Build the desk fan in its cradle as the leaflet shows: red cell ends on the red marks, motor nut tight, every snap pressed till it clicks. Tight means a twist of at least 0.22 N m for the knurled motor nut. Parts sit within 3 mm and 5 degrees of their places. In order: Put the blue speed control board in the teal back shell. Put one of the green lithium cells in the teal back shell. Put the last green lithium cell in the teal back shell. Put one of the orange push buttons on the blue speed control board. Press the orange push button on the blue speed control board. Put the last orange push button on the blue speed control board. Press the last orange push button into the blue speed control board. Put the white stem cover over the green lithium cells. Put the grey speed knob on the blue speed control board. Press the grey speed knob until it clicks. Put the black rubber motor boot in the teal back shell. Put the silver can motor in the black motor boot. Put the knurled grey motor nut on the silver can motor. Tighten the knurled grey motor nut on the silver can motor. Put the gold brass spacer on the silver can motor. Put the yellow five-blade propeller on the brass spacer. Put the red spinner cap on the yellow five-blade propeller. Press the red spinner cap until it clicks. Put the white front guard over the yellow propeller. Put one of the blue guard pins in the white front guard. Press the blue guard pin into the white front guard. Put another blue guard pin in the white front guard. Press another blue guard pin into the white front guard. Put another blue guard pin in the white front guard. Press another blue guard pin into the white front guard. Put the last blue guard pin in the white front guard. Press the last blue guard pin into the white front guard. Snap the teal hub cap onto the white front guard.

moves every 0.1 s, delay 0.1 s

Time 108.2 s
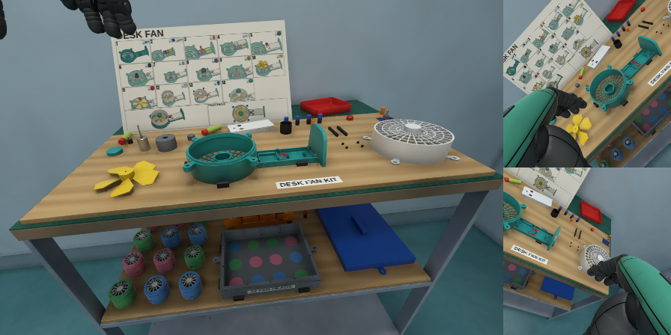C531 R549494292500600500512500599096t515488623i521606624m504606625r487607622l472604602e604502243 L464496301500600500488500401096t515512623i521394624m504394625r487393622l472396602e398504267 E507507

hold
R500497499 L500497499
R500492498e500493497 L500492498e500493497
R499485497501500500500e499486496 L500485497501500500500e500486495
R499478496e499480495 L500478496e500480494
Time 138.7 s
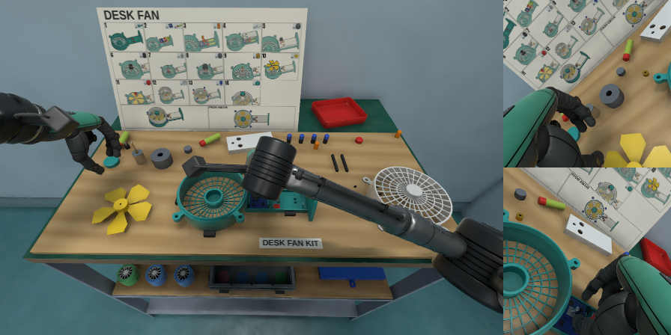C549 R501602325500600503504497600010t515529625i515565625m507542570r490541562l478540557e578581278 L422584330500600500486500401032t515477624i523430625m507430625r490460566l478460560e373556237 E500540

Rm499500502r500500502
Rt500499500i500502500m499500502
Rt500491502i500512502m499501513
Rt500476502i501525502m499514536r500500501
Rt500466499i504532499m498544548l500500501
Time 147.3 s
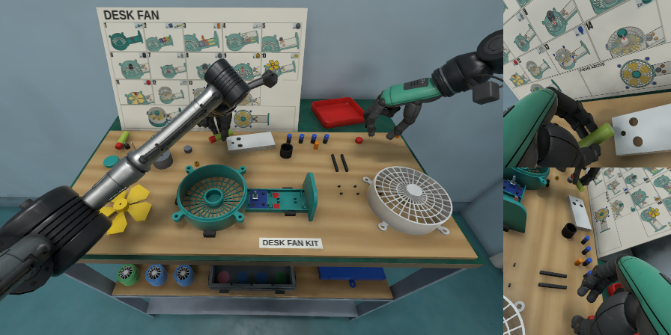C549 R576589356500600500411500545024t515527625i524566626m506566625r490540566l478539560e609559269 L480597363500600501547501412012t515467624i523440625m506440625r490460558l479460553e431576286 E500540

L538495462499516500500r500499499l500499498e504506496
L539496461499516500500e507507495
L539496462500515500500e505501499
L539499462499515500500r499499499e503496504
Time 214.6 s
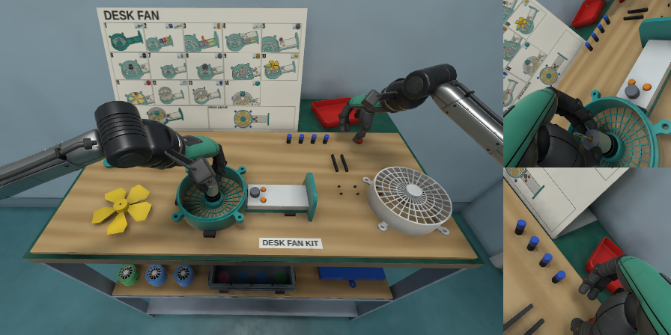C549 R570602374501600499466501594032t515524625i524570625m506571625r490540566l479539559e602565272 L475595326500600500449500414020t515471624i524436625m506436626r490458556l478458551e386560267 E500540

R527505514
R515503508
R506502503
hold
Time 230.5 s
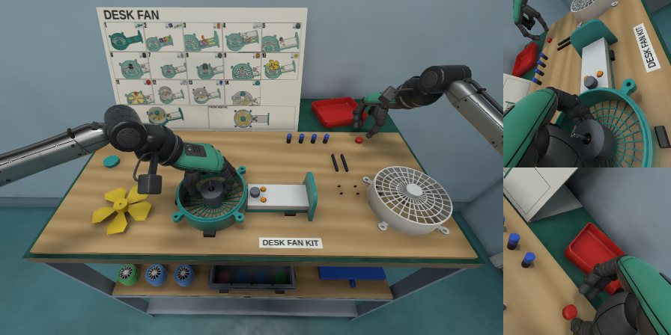C549 R578604378501600499467501595032t515524625i524570625m506571625r490540566l479539559e601564274 L475603326499600502403500477044t515483624i523425625m506424625r490459557l478459552e387556270 E500540

L500501500499543500500
L500500501500542500500e525502525
L500500501500542500500
L500501500500542501500
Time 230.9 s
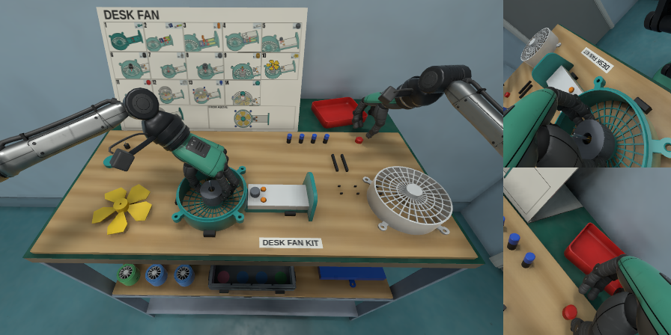C549 R578604378501600499467501595032t515524625i524570625m506571625r490540566l479539559e601564274 L475603326501600502407500535044t515483624i524425625m506424625r490458557l478459551e396557279 E500540

L500501500499541501500
L500500500499534501500
L500500500500525501500
L500500500500513501500
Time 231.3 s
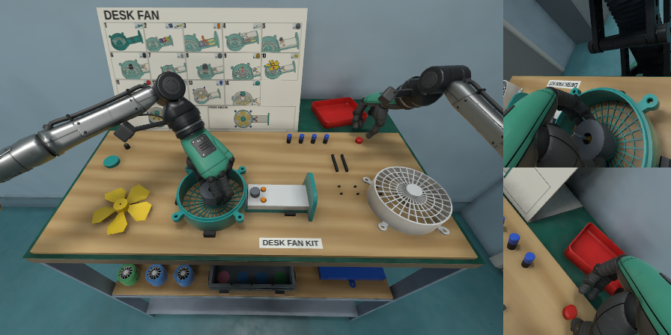C549 R578604378501600499467501595032t515524625i524570625m506571625r490540566l479539559e601565274 L475604325501600501436500577044t515483624i524425625m506424625r490458557l478459551e406557287 E500540

L500500500500505501500
hold
hold
Lt500491499i499504499m500504499
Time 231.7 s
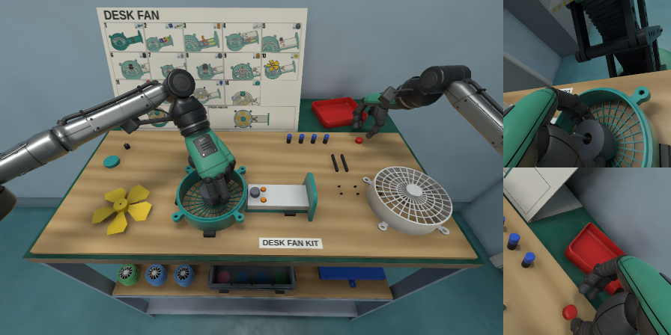C549 R578604378501600499467501595032t515524625i524570625m506571625r490540566l479539559e601565274 L475604325501600501442500581044t515483624i524425625m506424625r490458557l478459551e407557287 E500540

L501501500500499500500t500499500i500501500m500501500
L501501499500498500500t500501500i500499500m500499500
L500500499500496500500t500501500i500498500m500498500
L500500500500491500500t500501500i500497500m500497500e492497496
L500500500500484500500t500502500i500497500m500497500
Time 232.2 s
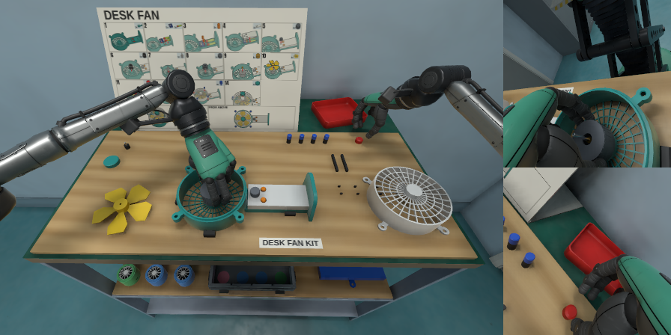C549 R578604378501600499467501595032t515524625i524570625m506571625r490540566l479539559e601564274 L475604325501600501439500579048t515486624i524423625m506422625r490458557l478459551e406557287 E500540

L500500500500473500500t500504500i500495500m500497500r500501502l500501501
L500500499500464500500t500503500m500497500r500502506l501502505
L499499500500459500500t500501500l500501504
L499499500501458499500
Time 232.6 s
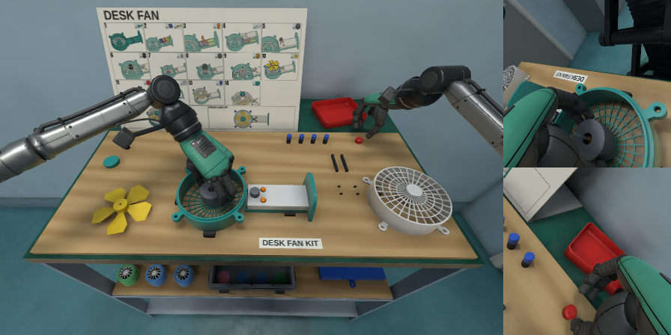C549 R578604378501600499467501595032t515524625i524570625m506571625r490540566l479539559e601565274 L475604325500600501413499549056t515489624i524418625m507418625r490460560l478460554e397558280 E500540

L500499500501457499500r500500502l500500502e472494475
L500499499501458499500r500500502
L500499499500458499500r500500502
L500500499500458499500r500500502l500500502
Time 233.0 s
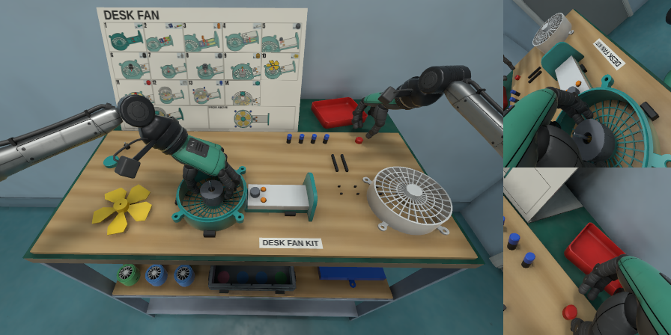C549 R578604378501600499467501595032t515524625i524570625m506571625r490540566l479539559e601565274 L475604326499600501400500491056t515489624i524418625m507418625r490460564l478460557e387555270 E500540

L501499500500458499500r500500502
L501499500500458500500
L501500500500458500500l501500501
L500500500500458500500
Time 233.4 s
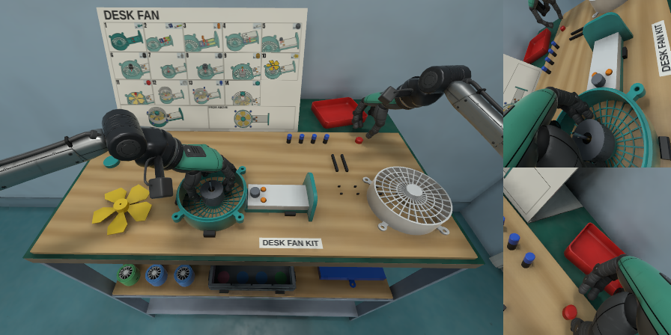C549 R578604378501600499467501595032t515524625i524570625m506571625r490540566l479539559e601565274 L475604326500600501422500437056t515489624i524418625m507418625r490460566l478460559e384555266 E500540

L500499500501458500500
L500499500500457500500l500501501e515513512
L500500500500457500500
L500500500500457501500
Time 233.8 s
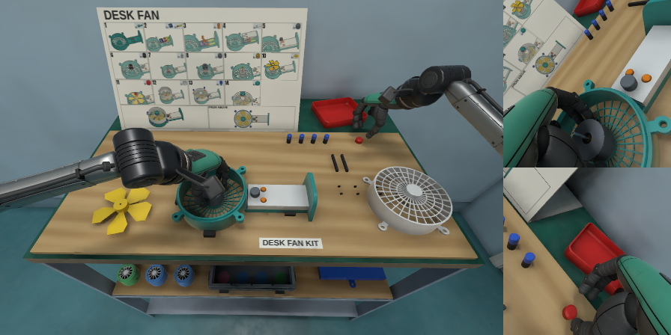C549 R578604378501600499467501595032t515524625i524570625m506571625r490540566l479539559e601564274 L475604326501600501470501405056t515489624i524418625m507418625r490460566l479461560e389560270 E500540

L500500500500458501500
L500500500500459501500e533516523
L500501500499467501500
L500500500499476501500t500497500i500503500m500502500
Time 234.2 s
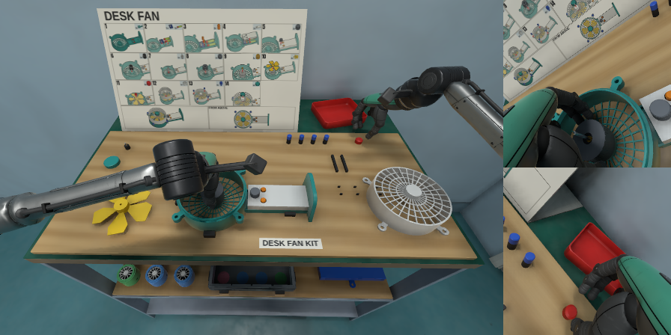C549 R578604378501600499467501595032t515524625i524570625m506571625r490540566l479539559e601565274 L475604326501600501527501404056t515489624i524418625m507418625r490460566l479461560e400567278 E500540

L500500499499487501500t500495500i500505500m500505500
L500500499500496501500i500505500
L499500499500501501500t500496500i500505500m500505500
L499500500500504501500t500496500i500505500m500505500
